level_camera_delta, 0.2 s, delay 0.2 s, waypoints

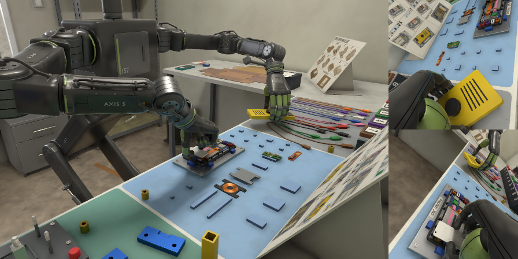R 11 353 644, 3 100 4, 67 -5 74, 12, tips 18 27 107, 18 65 108, 6 44 69, -10 41 61, -21 40 55. L 276 335 927, -3 100 0, -2 0 100, 67, tips 18 -8 124, 20 -90 125, 3 -90 125, -13 -89 122, -27 -85 109. Base. Camera 388, 0 40 92, 100 -1 0

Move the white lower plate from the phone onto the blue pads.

R521490499499500501488t500509495i501491496m500500496r500501497l500501498 L500500500500499500486t502439475i501539493m502520496r501509499l500500500 B500500500
